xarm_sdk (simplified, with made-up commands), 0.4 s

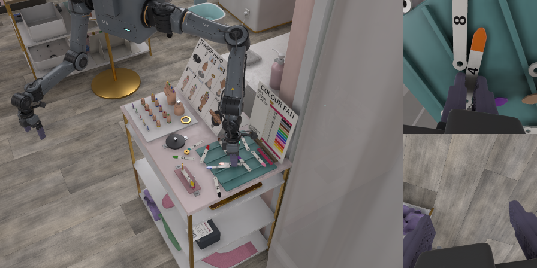R 526 -261 697, 0 0 -100, 0 -100 0, 94. L 282 729 808, 9 16 -98, -92 -37 -15, 13. Base. Camera 1297 1164 2097, -60 -36 -71, -51 86 0
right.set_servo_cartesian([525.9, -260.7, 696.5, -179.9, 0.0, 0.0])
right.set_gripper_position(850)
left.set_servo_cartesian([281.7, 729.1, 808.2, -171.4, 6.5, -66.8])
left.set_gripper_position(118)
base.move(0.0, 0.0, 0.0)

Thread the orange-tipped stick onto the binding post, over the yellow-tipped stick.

right.set_servo_cartesian([525.9, -260.8, 696.6, -179.9, 0.0, 0.0])
left.set_servo_cartesian([287.9, 722.4, 825.1, -171.4, 5.5, -61.3])
left.set_gripper_position(0)
